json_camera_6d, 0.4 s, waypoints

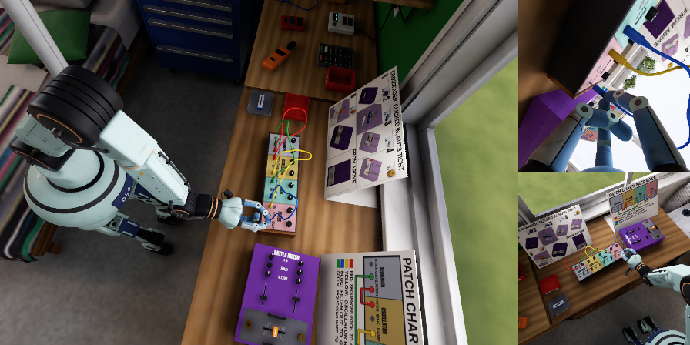R 19 148 797, 90 28 34, 43 -42 -80, 14, tips 0 27 99, 7 6 146, -7 5 146. Base. Camera 1759, 6 -42 -90
{"arm": {"position": [0.019, 0.148, 0.797], "rotation": [0.080, -0.867, 0.492, 0.430, -0.416, -0.801], "gripper": 0.014, "thumb": [0.000, 0.027, 0.099], "index": [0.007, 0.006, 0.146], "middle": [-0.007, 0.005, 0.146]}, "base": [0.000, 0.000, 0.000]}

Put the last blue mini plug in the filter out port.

{"arm": {"position": [0.019, 0.148, 0.798], "rotation": [0.080, -0.867, 0.492, 0.432, -0.414, -0.801], "gripper": 0.019, "thumb": [0.000, 0.026, 0.097], "index": [0.011, 0.008, 0.146], "middle": [-0.011, 0.007, 0.146]}, "base": [0.000, 0.000, 0.000]}
